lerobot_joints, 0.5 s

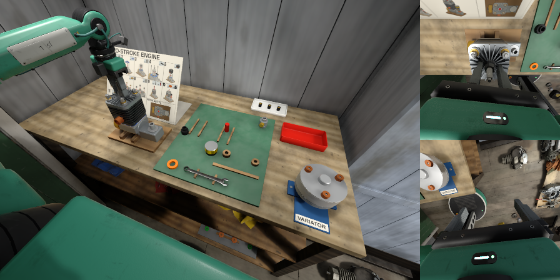R joints 150 83 -128 124 -72 104 -139, 397 -423 254, 0 0 -100, 0 -100 0, 110. L joints 129 76 -120 95 -81 97 7, 526 544 219, 0 0 -100, -17 -99 0, 33. Torso joints 576. Base. Head 22 46. Camera 128 30 547, 64 26 -73, 37 -93 0
{"right_j1.pos": 149.7, "right_j2.pos": 82.8, "right_j3.pos": -127.6, "right_j4.pos": 124.3, "right_j5.pos": -72.1, "right_j6.pos": 104.1, "right_j7.pos": -138.6, "right_grip.pos": 100, "left_j1.pos": 128.5, "left_j2.pos": 76.0, "left_j3.pos": -119.6, "left_j4.pos": 94.9, "left_j5.pos": -80.6, "left_j6.pos": 96.8, "left_j7.pos": 7.5, "left_grip.pos": 30, "t1.pos": 575.8, "forward.pos": 0.0, "left.pos": 0.0, "turn_left.pos": 0.0, "pan.pos": 21.8, "tilt.pos": 46.4}

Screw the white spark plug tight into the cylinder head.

{"right_j1.pos": 149.7, "right_j2.pos": 82.8, "right_j3.pos": -127.7, "right_j4.pos": 124.3, "right_j5.pos": -72.1, "right_j6.pos": 104.1, "right_j7.pos": -138.6, "right_grip.pos": 100, "left_j1.pos": 130.5, "left_j2.pos": 75.9, "left_j3.pos": -122.0, "left_j4.pos": 95.0, "left_j5.pos": -80.1, "left_j6.pos": 96.0, "left_j7.pos": 69.9, "left_grip.pos": 30, "t1.pos": 576.1, "forward.pos": 0.0, "left.pos": 0.0, "turn_left.pos": 0.0, "pan.pos": 21.7, "tilt.pos": 46.4}
